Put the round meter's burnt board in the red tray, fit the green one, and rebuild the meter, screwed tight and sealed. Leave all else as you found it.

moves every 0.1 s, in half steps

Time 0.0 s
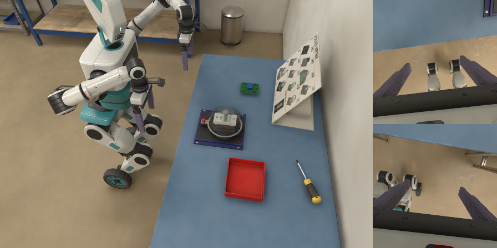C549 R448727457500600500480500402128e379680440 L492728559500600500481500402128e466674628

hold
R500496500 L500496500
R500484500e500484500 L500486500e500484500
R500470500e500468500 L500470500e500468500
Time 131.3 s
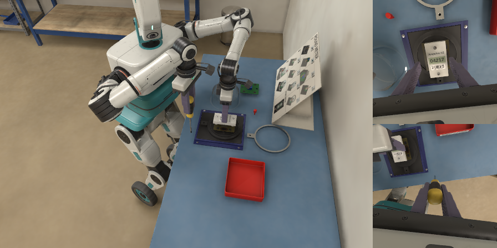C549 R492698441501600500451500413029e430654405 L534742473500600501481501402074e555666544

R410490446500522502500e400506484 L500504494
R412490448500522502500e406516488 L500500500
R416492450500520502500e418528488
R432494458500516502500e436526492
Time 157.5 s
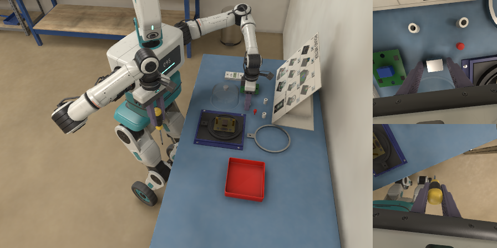C549 R466696425500600500433500426029e403661401 L566764512500600500480500402061e561680585

hold
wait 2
L500474498
L498450496500500500493
L488442486
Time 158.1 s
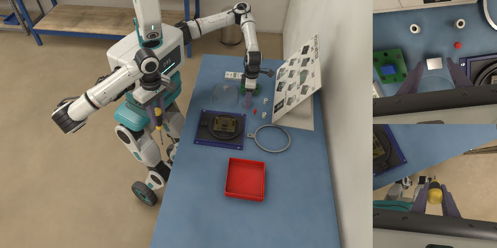C549 R466696425500600500433500426029e403661401 L566758511500600500480500402061e561678586

L478446474
L462456452e502472454
L446466432e502468432
L440470424
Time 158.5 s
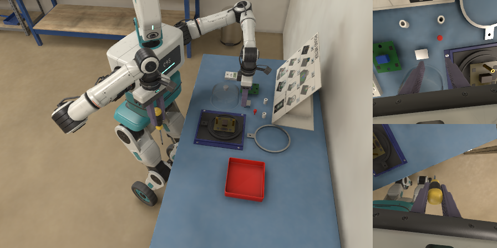C549 R466696425500600500433500426029e403661401 L558748501500600500480500402054e561672576

L440470424
L438472426
L438478426
L440500426e484488420
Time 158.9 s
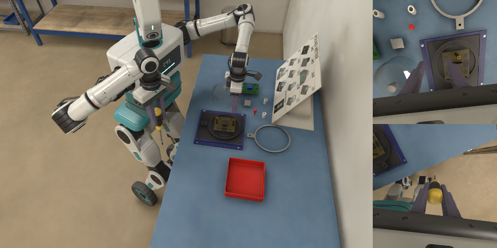C549 R466696425500600500433500426029e403661401 L544742485500600500480500402054e559668558

L444522430e482496422
L458530448
L474530466
L488520484
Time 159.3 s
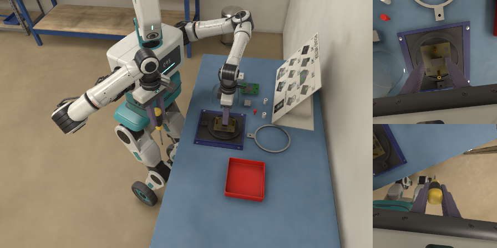C549 R466696425500600500433500426029e403661401 L535748473500600500480501402054e556668544

hold
L500500500
hold
hold
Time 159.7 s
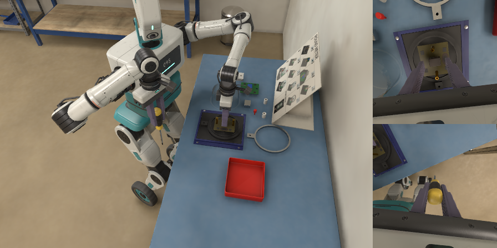C549 R466696425500600500433500426029e403661401 L534749472500600500480500402054e556669543

L500512500
L498524500
L498526500
L500522500
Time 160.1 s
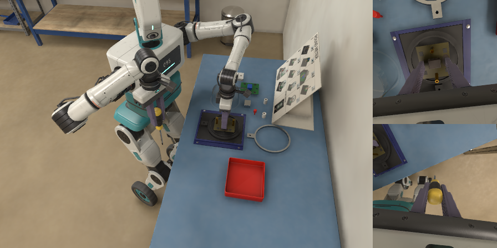C549 R466696425500600500433500426029e403661401 L534753472500600500480500402054e556671543

hold
L500504500
hold
L500500500500498500460
L500500500500498500460
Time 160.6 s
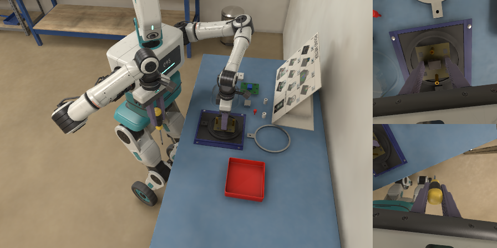C549 R466696425500600500433500426029e403661401 L534754472500600500480500402054e556672543

L500500500500500500460
hold
L500500500500500500460
L500500500500500500468
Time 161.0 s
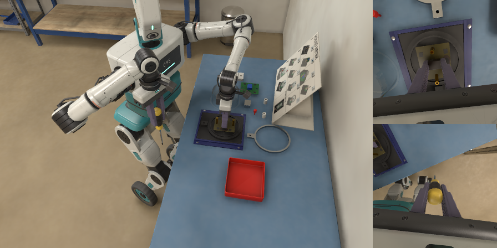C549 R466696425500600500433500426029e403661401 L534754472500600500480500402031e556672543

hold
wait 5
L500474500
L500450500
L502438500
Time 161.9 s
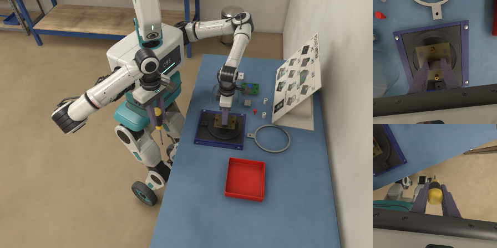C549 R466696425500600500433500426029e403661401 L534747472500600500480500402031e556669543

L508436500
L534444500500492500500
L562456500500484500500
L582468498500480500500e500490512
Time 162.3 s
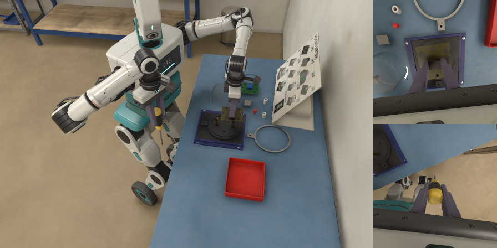C549 R466696425500600500433500426029e403661401 L543736472500600500488500401031e555665546

L594476498500476500500
L600478498500474500500
L602480498500476498500
L600480498500476498500
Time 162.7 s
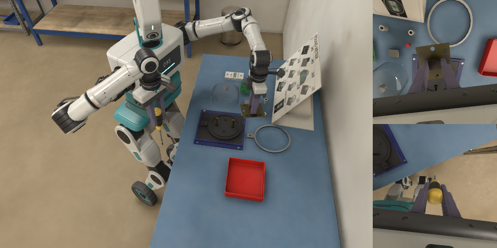C549 R466696425500600500433500426029e403661401 L566731472499600500507500400031e556666547

L600480498500474498500
L600480498500476498500
L596480498500478498500
L578482498500480496500
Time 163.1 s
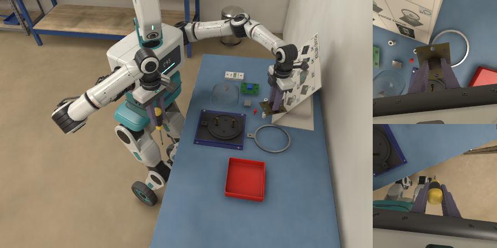C549 R466696425500600500433500426029e403661401 L587726471499600500525500403031e554668539

L556488498500486496500
L530494498
L510498498500498498500
hold
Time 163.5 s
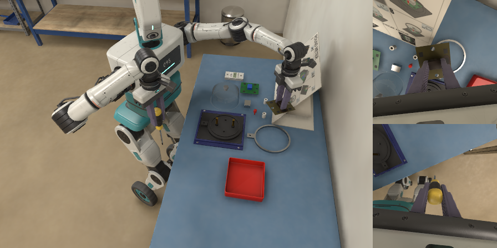C549 R466696425500600500433500426029e403661401 L593725471500600499530499405031e552670533

L498500500
hold
hold
B500500499
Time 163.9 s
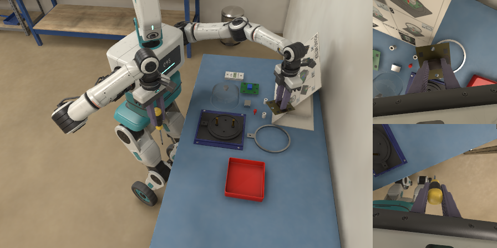C549 R466696425500600500433500426029e403661401 L592725471500600499530499404031e552669534

B500500492
B500500479
L498500498 B500500464
L498500496502500500500 B500500452
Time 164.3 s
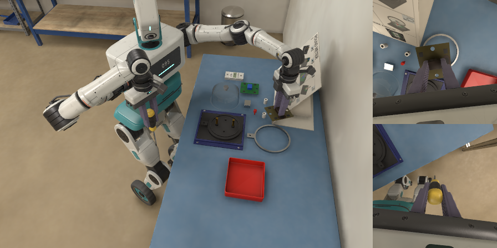C549 R458696424500600500427500432029e395661403 L587725459500600499522499402031e552669527

B500500442
R498500500 L498500498 B500500434
B500500430
R498498500 B500500429
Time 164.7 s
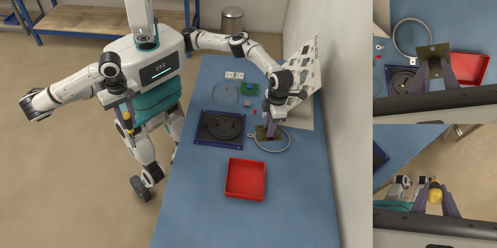C549 R436696422500600500415500448029e372661415 L570725430500600500501500400031e549670504

B500500432
B500500438
L502498500498500500500 B500500447
B500500458
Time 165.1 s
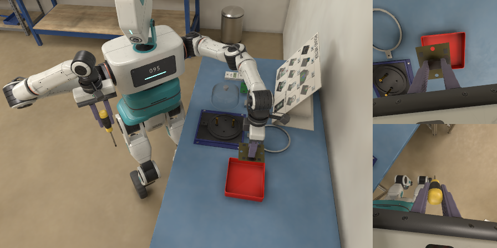C549 R417696425501600500407501464029e351661430 L550725408500600500483500401031e543670484

B500500472
R502500500 L502500502 B500500486
R504500500
L502500502
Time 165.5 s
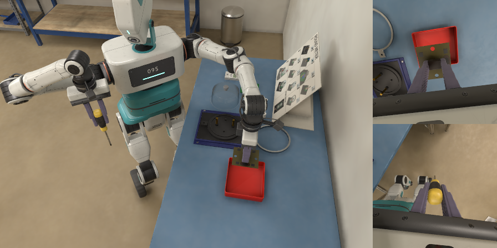C549 R414696426500600500405500468029e346661435 L546725404500600499480500402031e541670479

hold
hold
L500528502
L502560502
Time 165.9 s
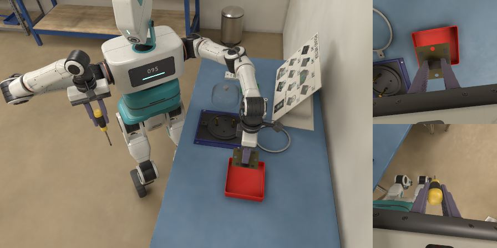C549 R414696426500600500405500468029e347661435 L546730405500600500480500402031e542670479

L504586502
L504594502500498500500
L502582502
L500558502
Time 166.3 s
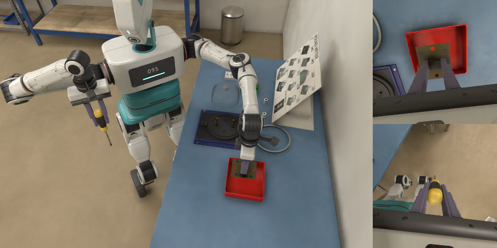C549 R414696426500600500405500468029e347661435 L547748405500600500480500402031e547678480

L502530502
hold
hold
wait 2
L502518500
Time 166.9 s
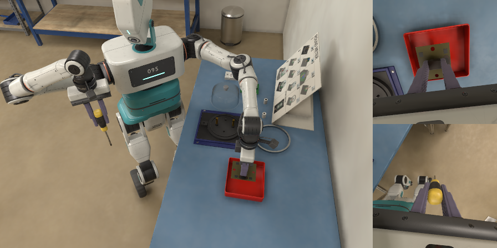C549 R414696426500600500405500468029e347661435 L547750405500600500481500402031e548680481

L506536500
L506546500
L502542500
L500534500
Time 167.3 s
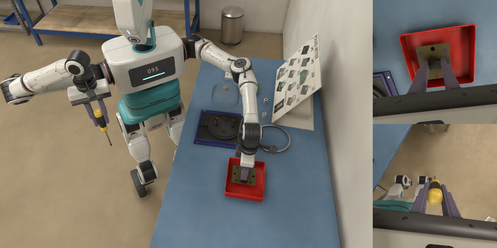C549 R414696426500600500405500468029e347661435 L548759405500600500481500402031e548685480

L500524500
L500512500
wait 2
L500500500500500500524
hold
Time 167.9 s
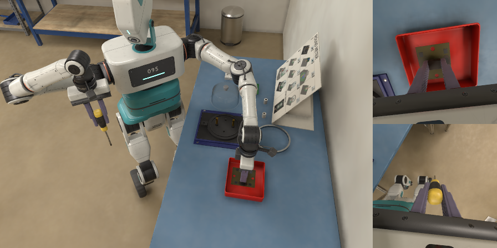C549 R414696426500600500405500468029e347661435 L548762405500600500481500402031e548686480

hold
hold
hold
hold
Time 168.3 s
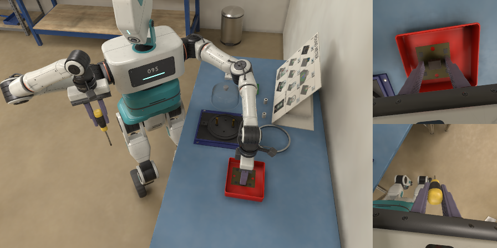C549 R414696426500600500405500468029e347661435 L548762405500600500481500402055e548686480

hold
hold
L500474500
L502448502
L502438512500504500500
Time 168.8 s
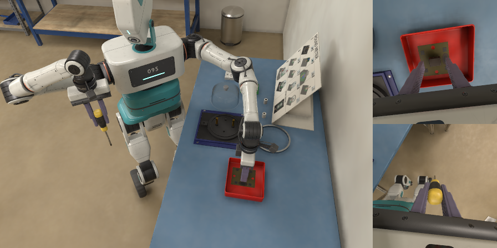C549 R414696426500600500405500468029e347661435 L548755406500600500480500402055e549683481

L506446528502506500500
L514468558502514500500
L518492588500520502500e572476582
L522504604500524502500e574482598
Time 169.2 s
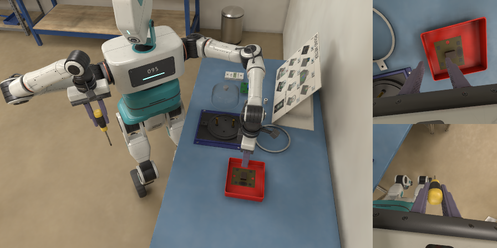C549 R414696426500600500405500468029e347661435 L551750421500600499469499405055e559677492

L522508606502524500500e562492596
L522510606502524500500e552500592
L522508604502524502500e546506598
L522506606502524502500e538508598
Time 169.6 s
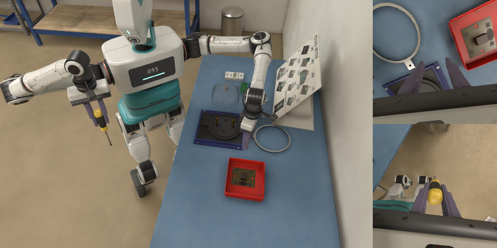C549 R414696426500600500405500468029e347661435 L556751444500600499452499413055e572676514

L522508606502524500500e530512600
L522508606502524500500e522516600
L520508602502524500500
L516506584502520502500
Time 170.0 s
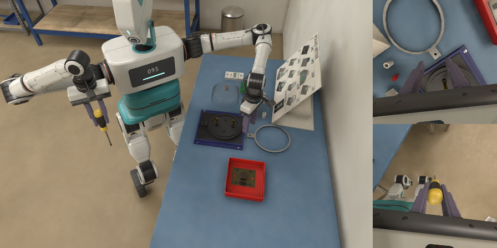C549 R414696426500600500405500468029e347661435 L561752466500600499437499423055e577680537

L512506560504514502500
L508504532
hold
hold
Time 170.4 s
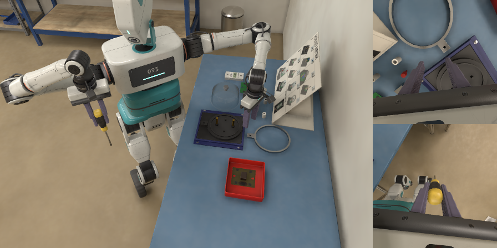C549 R414696426500600500405500468029e347661435 L562753472500600500433500426055e577683545

hold
B500500504
B500500514
B500500527
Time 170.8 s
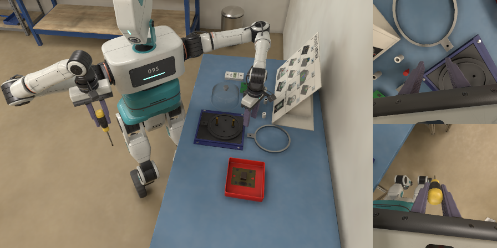C549 R417696425500600500406500465029e348661433 L564753475500600500436500424055e577683547

R502500500 L502500502 B500500541
B500500552
R502498500 L500500502 B500500561
R502498500 B500500568
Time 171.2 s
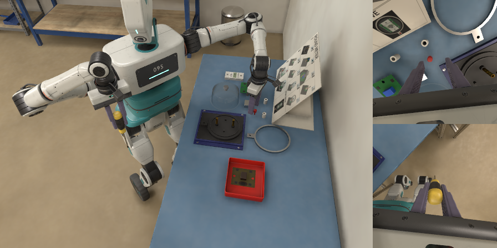C549 R435696422500600500413500450029e364661420 L571753497500600500449500414055e572683568

B500500571
B500500571
B500500568
B500500562
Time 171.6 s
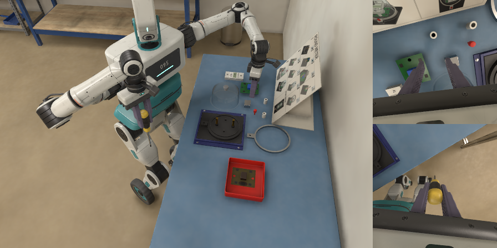C549 R457696423500600500426500433029e389661406 L574753525500600500469500405055e560683596

B500500554
B500500543
R498500500 B500500530
L500500498 B500500516
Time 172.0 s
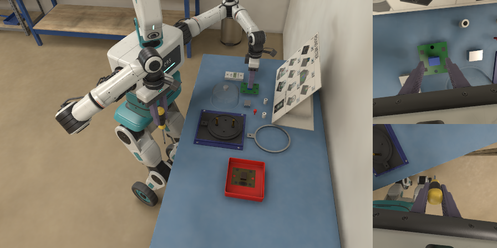C549 R469696426500600500435500424029e406661400 L573753541500600500480500402055e550683612

hold
R498500498 L500500498
hold
hold
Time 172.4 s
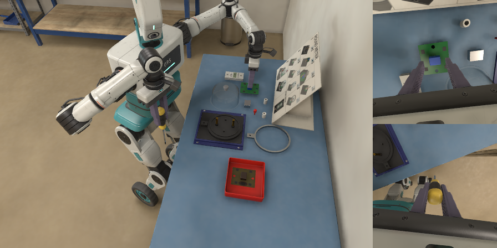C549 R469696426500600500435500424029e407661400 L573753541500600500481500402055e549683612

hold
L500516500
L498530498
L498534498500502498500
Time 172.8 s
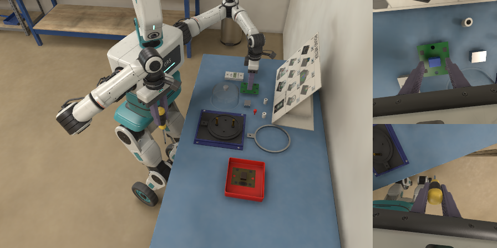C549 R469696426500600500435500424029e407661400 L573757541500600500480500402055e549683612

L500528500
L500516502
L502506500
hold
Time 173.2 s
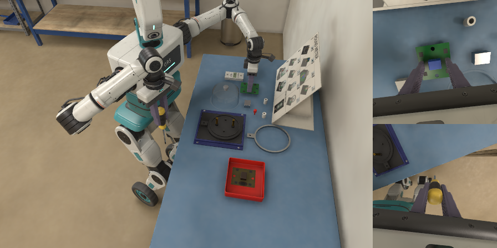C549 R469696426500600500435500424029e407661400 L573760541500600500480500402055e550685612

L500500500500500500460
L500500500500500500460
L500500500500500500460
hold
L500498500500500500460
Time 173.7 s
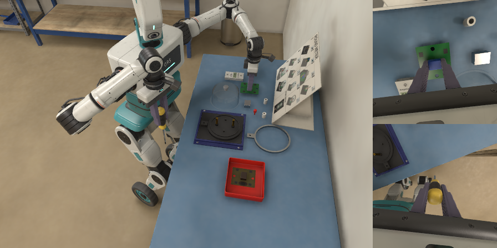C549 R469696426500600500435500424029e407661400 L573760541500600500480500402031e550685612

L500498500500500500468
hold
L500500500
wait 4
L498472496
L494442490
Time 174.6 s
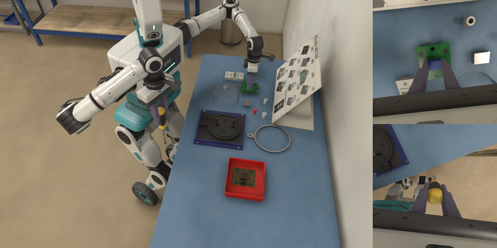C549 R469696426500600500435500424029e407661400 L573758541500600500480500402031e550684612

L486424476
L476422458
L464442436e522460446
L454468418500500502500e526460432
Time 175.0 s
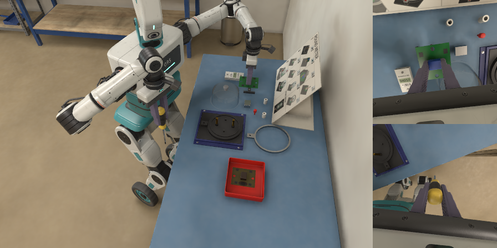C549 R469696426500600500435500424029e407661400 L568743532501600500480500402031e552677605

L450486410e526468424
L448494408e522470420
L448498408
L448500408
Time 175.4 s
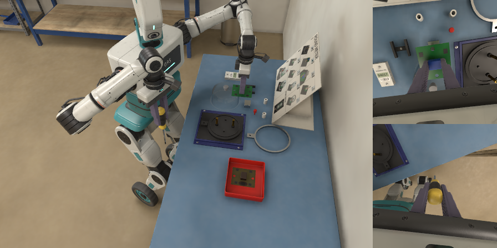C549 R469696426500600500435500424029e407661400 L556741511500600501480501402031e557670586

L448500408
L448500408
L448500408e496486408
L448500410e488486406
